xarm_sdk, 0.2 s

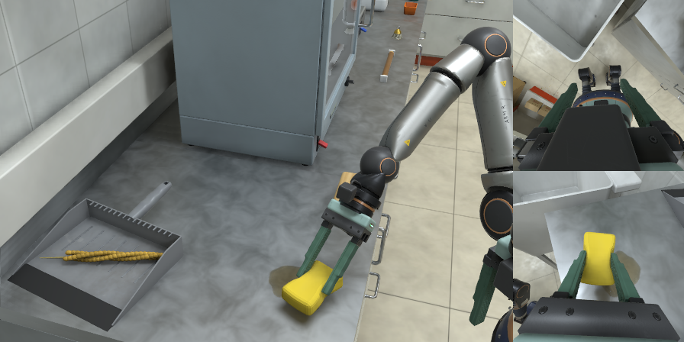R 409 -320 46, 68 25 -69, 34 -94 0, 43. L 347 -6 196, 0 0 -100, 0 -100 0, 80. Camera 814 246 736, -38 -74 -56, -89 46 0
right.set_servo_cartesian([408.8, -320.3, 46.4, 179.7, -46.6, 20.2])
right.set_gripper_position(461)
left.set_servo_cartesian([347.4, -5.7, 196.2, 180.0, -0.2, 0.0])
left.set_gripper_position(850)

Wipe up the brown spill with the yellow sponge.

right.set_servo_cartesian([408.3, -321.2, 34.4, 179.7, -46.6, 20.2])
right.set_gripper_position(443)
left.set_servo_cartesian([347.4, -5.8, 196.2, 180.0, -0.2, 0.0])
